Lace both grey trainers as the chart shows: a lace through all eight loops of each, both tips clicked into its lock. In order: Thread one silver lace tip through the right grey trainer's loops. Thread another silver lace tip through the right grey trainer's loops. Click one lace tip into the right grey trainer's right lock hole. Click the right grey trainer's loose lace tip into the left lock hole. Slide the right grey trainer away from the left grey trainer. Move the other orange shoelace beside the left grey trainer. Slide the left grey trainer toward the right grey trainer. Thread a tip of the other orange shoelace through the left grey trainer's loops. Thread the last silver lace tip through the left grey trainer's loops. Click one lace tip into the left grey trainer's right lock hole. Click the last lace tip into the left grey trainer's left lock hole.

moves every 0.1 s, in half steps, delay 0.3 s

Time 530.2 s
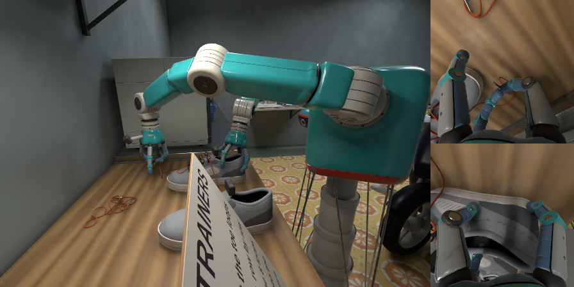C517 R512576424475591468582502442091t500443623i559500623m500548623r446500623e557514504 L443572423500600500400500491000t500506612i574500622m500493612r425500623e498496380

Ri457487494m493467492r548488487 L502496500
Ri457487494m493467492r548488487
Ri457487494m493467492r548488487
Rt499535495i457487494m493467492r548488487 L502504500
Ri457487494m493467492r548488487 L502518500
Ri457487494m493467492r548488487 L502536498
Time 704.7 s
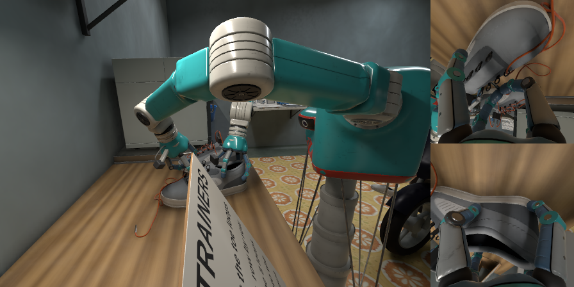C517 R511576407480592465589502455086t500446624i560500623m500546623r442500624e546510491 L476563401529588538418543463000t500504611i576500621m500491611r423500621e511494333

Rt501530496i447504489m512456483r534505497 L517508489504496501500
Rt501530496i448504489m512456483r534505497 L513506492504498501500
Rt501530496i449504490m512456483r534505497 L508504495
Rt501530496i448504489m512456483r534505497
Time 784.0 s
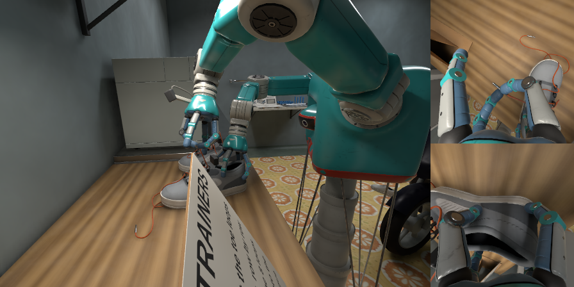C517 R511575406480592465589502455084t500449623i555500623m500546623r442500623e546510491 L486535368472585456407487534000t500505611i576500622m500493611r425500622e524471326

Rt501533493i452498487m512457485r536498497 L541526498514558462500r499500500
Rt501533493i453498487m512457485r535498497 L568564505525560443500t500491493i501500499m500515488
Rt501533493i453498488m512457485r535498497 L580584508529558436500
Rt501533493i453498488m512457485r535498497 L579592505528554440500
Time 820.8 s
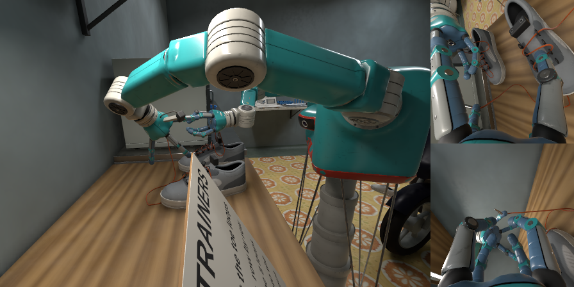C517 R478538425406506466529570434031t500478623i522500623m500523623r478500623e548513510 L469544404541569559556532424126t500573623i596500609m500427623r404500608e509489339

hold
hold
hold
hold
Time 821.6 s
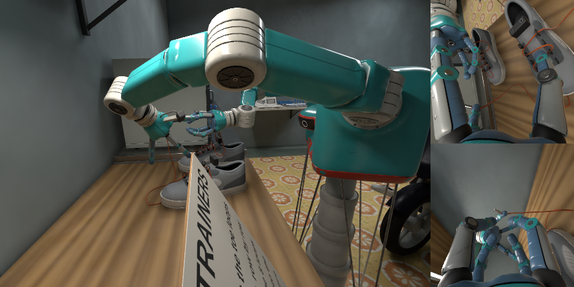C517 R478538425406506466529570434031t500478623i522500623m500523623r478500623e548513510 L469544404541569559556532424126t500573623i596500609m500427623r404500608e509489339

hold
hold
hold
hold
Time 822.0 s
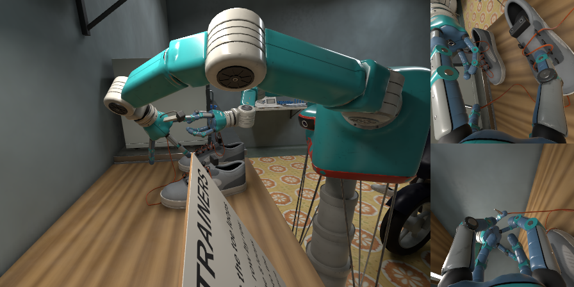C517 R478538425406506466529570434031t500478623i522500623m500523623r478500623e548513510 L469544404541569559556532424126t500573623i596500609m500427623r404500608e509489339

hold
R498494499503494497500i499500500m500499500r501500500
R493492502506488494500t500506498i491500497m500491497r509500497
R487488508511478487500t500502500i498500500m500497500r503500500
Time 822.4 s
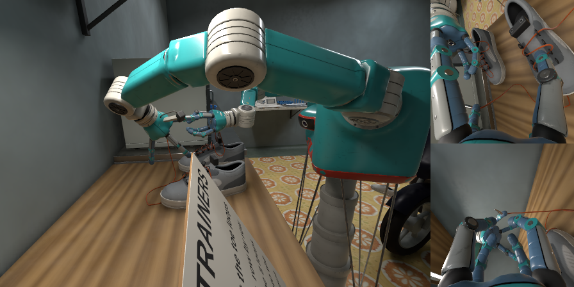C517 R478538425406506466529570434031t500478623i522500623m500523623r478500623e548513510 L469544404541569559556532424126t500573623i596500609m500427623r404500608e509489339

R481484510517468483500t500506498i490500496m500491496r509500496
R478480513520460480500t500499501i502500501m500502501r498500501
R476480513521456476500t500504499i493500498m500493498r506500498
R476478513520456475500t500498501i505500502m500504502r496500502
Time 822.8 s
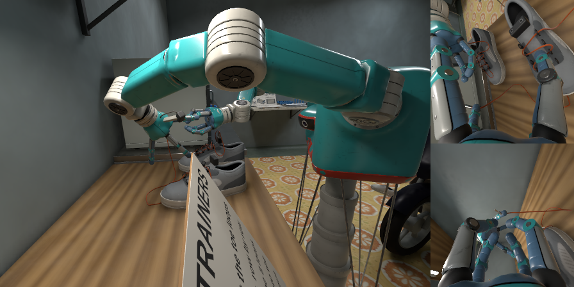C517 R475537426412515456541571443024t500481622i518500622m500518622r482500622e549508512 L469544404541569559556532424126t500573623i596500609m500427623r404500608e509489339

R477476511519458477500t500498501r496500502
R478478509519458477500m500505502
R479482505518462479500
R481490500514472484500
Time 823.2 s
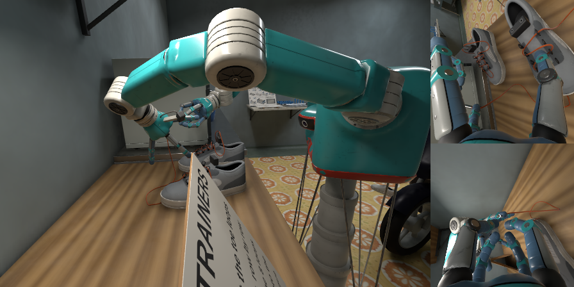C517 R470534429434536435567569470020t500482622i516500622m500516622r484500622e552491514 L469544404541569559556532424126t500573623i596500609m500427623r404500608e509489339

R486498491510482489500
R490506486
R494510481
R492512480
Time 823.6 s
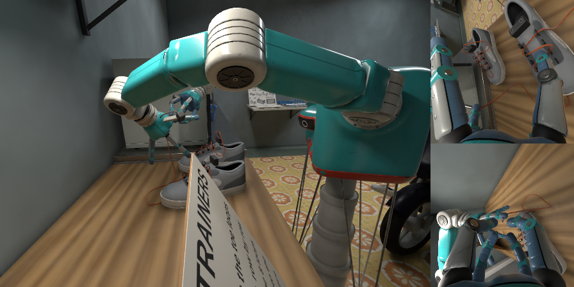C517 R466532429456552426579561496025t500480623i519500623m500519623r481500623e552482501 L469544404541569559556532424126t500573623i596500609m500427623r404500608e509489339

R490510480
R492512480
R493510483
R494506487
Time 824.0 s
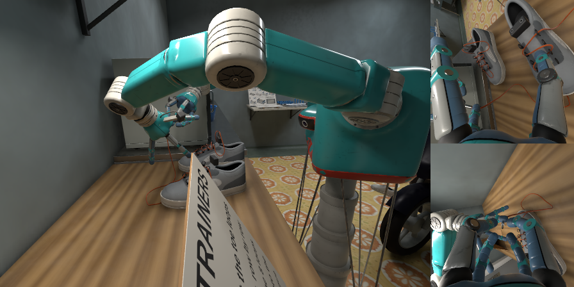C517 R464535426459553426580560498025t500480623i520500623m500519623r480500623e550486495 L469544404541569559556532424126t500573623i596500609m500427623r404500608e509489339

R497504490
hold
hold
hold
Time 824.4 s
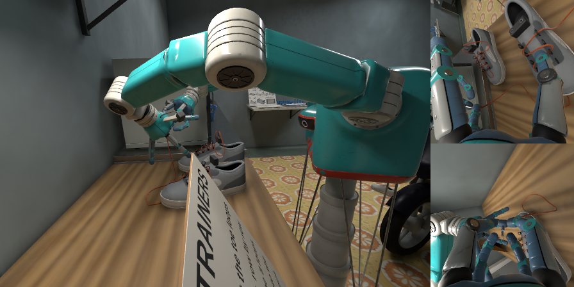C517 R462538422459553426580560498025t500480623i520500623m500519623r480500623e549491490 L469544404541569559556532424126t500573623i596500609m500427623r404500608e509489339

Rt500501500i499500500m500499500r502500500
Rt500504500i496500500m500495500r505500500
hold
Rt500504500i495500500m500495500r505500500
Rt500504500i495500500m500495500r505500500
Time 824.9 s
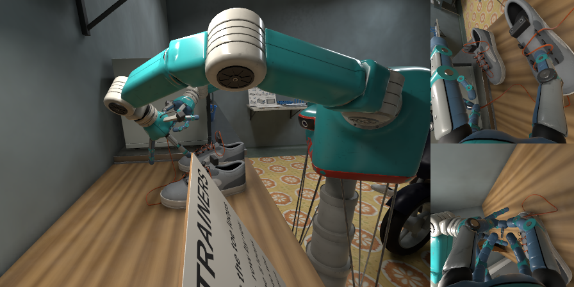C517 R462538422459553426580560498024t500481623i519500623m500519623r481500623e549491490 L469544404541569559556532424126t500573623i596500609m500427623r404500608e509489339

Rt500504500i495500500m500495500r505500500
Rt500504500i495500500m500495500r506500500
Rt500504500i495500500m500495500r506500500
Rt500504500i495500500m500494500r506500500
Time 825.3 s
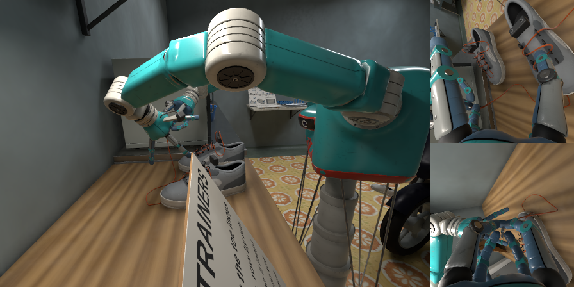C517 R462538422459553426580560498012t500487623i513500623m500512623r488500623e549491490 L469544404541569559556532424126t500573623i596500609m500427623r404500608e509489339

Rt500505501i495500500m500494500r506500500
Rt500505500i499500499m500499499r502500499
Rt500508495i487500492m500487492r514500491
Rt500517486i472500479m500472478r528500478
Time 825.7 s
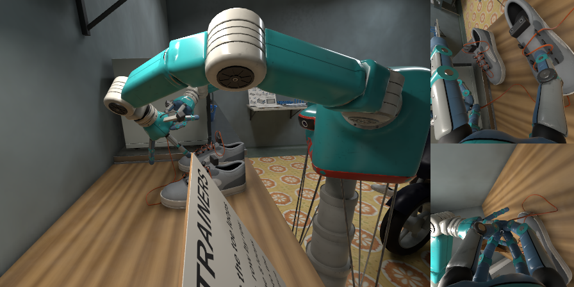C517 R462538422459553426580560498004t500491623i509500624m500508624r492500624e549491490 L469544404541569559556532424126t500573623i596500609m500427623r404500608e509489339

Rt500525478i463500465m500463464r537500464
Rt500525479i463500464m500464464r536500464 Lm500501500
Rt500523481m500465466r534500467
Rt500517488i469500475m500471477r526500478
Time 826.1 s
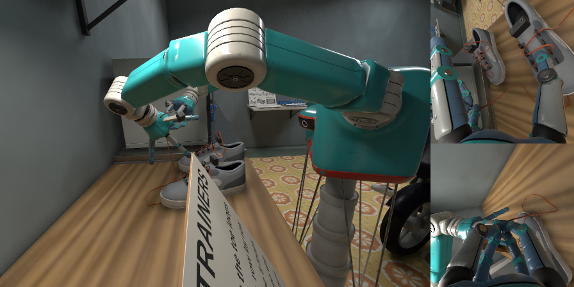C517 R462538422459553426580560498000t500494622i508500623m500506623r496500622e549491489 L469544404541569560557532424126t500573623i596500609m500426623r404500608e509489339

Rt500516489i470500477m501473479r524500480 Lm500502501
Ri469500475m501473479
Rm501473478 Lm500503501
hold
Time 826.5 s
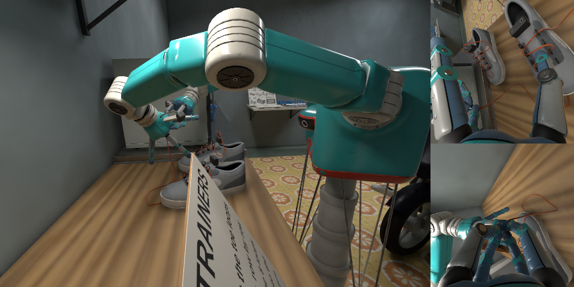C517 R462538422459553426580560498000t500494622i509500623m500505622r496500622e549491489 L469544404541569559556532424126t500573623i596500609m500426623r404500608e509489339

Rm501474479
Ri468500474m501473479 Lm500503501
Rt501517488m502474479r524500481
Rt501517488m502473479
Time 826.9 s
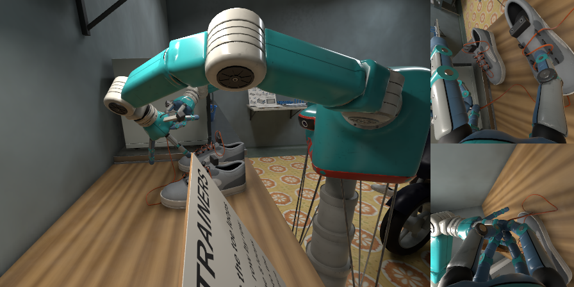C517 R462538422459553426580560498000t500494622i509500623m500505622r497500622e549491489 L469544404541569559556532424126t500573623i596500609m500427623r404500608e509489339

Rt501517488m502474479 L501496498
Rt501517488m502474479 L499494496
Rt501517488m502474479 L496492492
Rt501518487i467500471m502472477r526500479 L493490489m500503502
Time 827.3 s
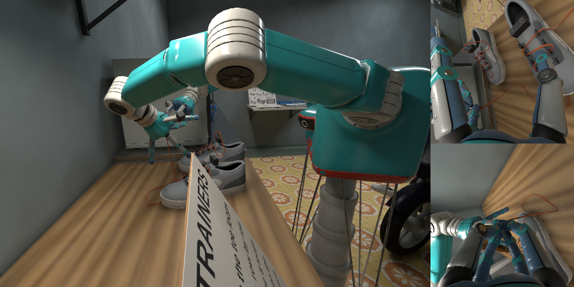C517 R462538422459553426580560498000t500494622i509500623m500505622r497500622e549491489 L469544404541569559556532424126t500573623i596500609m500427623r404500608e509489339

Rt501520484i464500467m502469473r529500475 L490488486
Rt501523481i462500462m502467468r531500470 L488488485m500503501
Rt501524480i461500459m502465466r533500468 L485486482
Rt501523481i461500460m503465466 L484484479
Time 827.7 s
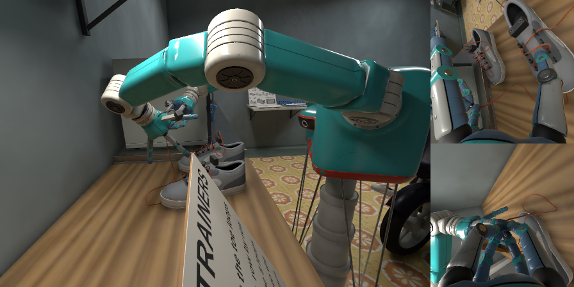C517 R462538422459553426580560498000t500494622i509500623m500505622r496500622e549491489 L468543403541569559556532423126t500573623i596500609m500428623r404500608e509489340

Rt501523481m503465466 L485486477
Rt501522482i461500460m503466466r532500469 L488490481m500500499
Rt500522482i461500462m500466465r533500466
hold
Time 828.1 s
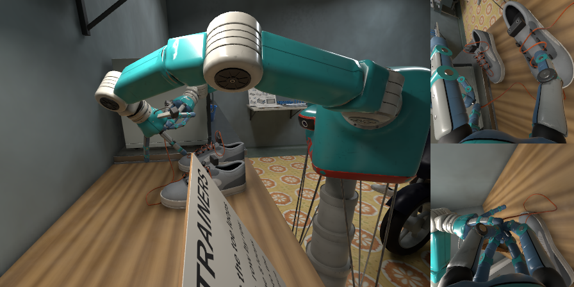C517 R461537421459553426580560498000t500495620i510500624m500505622r497500622e549492489 L466541402543570558554531422126t500573623i596500609m500429624r404500608e509490341

Lm500499500
hold
hold
hold
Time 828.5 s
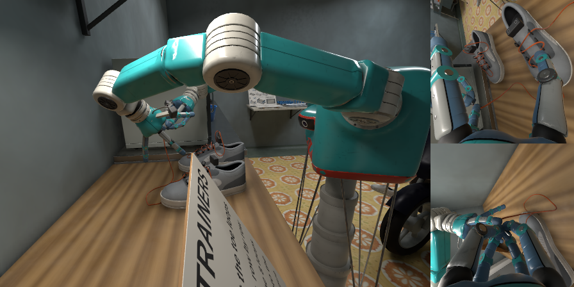C517 R461537421458553426580560498000t500495621i509500624m500506622r496500622e549492488 L466541401543570557553531421126t500573623i596500609m500428623r404500608e508490342

hold
hold
hold
hold
hold
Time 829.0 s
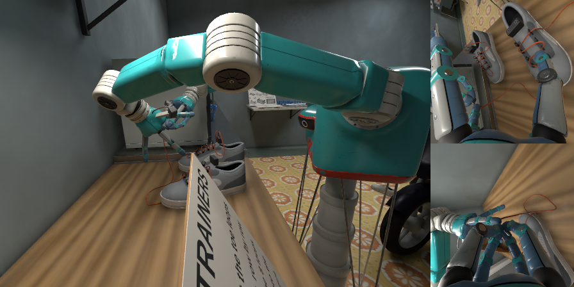C517 R461537421458553426580560498000t500495621i509500624m500506622r496500622e549492488 L466541401543570557554531422126t500573623i596500609m500427623r404500608e508490342

hold
hold
hold
hold
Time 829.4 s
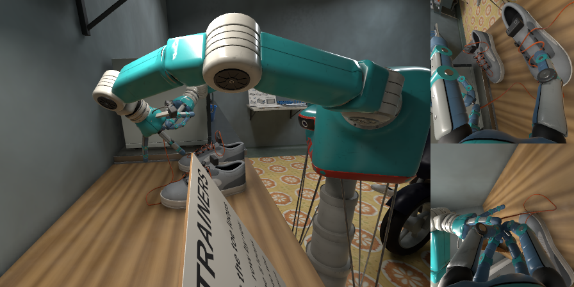C517 R461537421458553426580560498000t500495621i509500624m500506622r496500622e549492488 L466541401543570557554531422126t500573623i596500609m500427623r404500608e508490342

hold
hold
hold
hold
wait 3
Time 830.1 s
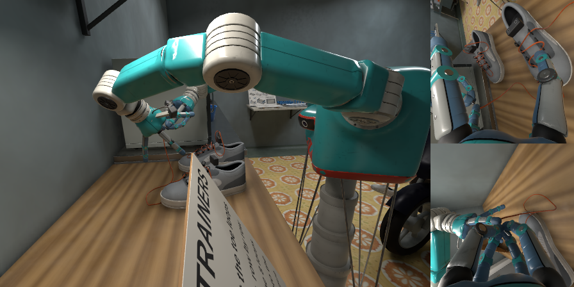C517 R461537421458553426580560498000t500495621i509500624m500506622r496500622e549492488 L466541401543570557554531422126t500573623i596500609m500427623r404500608e508490342

hold
hold
Lm500501499
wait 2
Lm500501500
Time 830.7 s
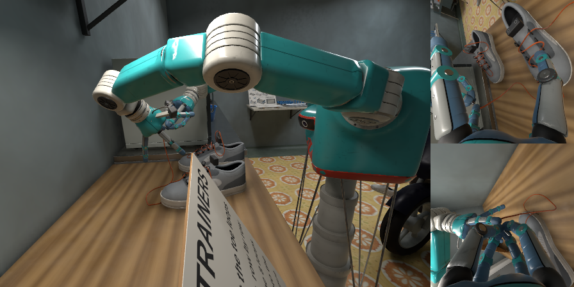C517 R461537421458553426580560498000t500495621i509500624m500506622r496500622e549492488 L466541401543570557554531422126t500573623i596500609m500427623r404500608e508490342

hold
hold
hold
hold
Lm500501501
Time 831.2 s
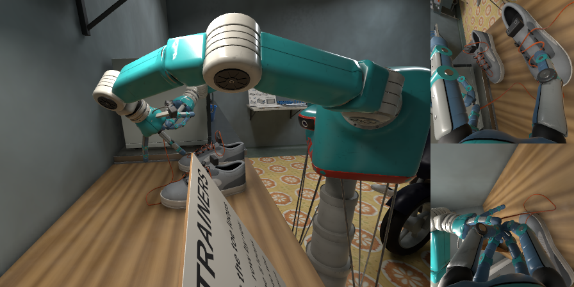C517 R461537421458553426580560498000t500495621i509500624m500506622r496500622e549492488 L466541401543570557553531421126t500573623i596500609m500427623r404500608e508490342

hold
hold
hold
hold
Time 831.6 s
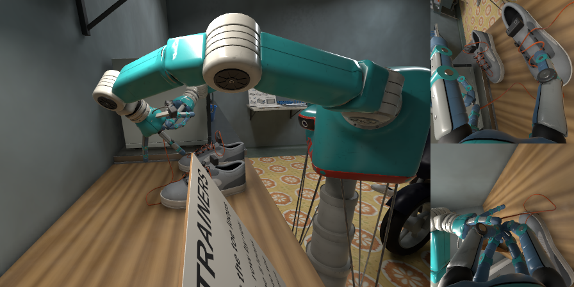C517 R461537421458553426580560498000t500495621i509500624m500506622r496500622e549492489 L466541401543570557554531421126t500573623i596500609m500427623r404500608e508490342

hold
hold
hold
hold
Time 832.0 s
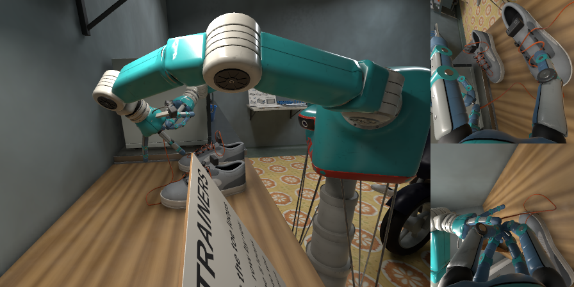C517 R461537421458553426580560498000t500495621i509500624m500506622r496500622e549492488 L466541401543570557554531422126t500573623i596500609m500427623r404500608e508490342

Lm500502500
Ri462500463r535500465 Lm500500499
Lm500499500
hold
hold
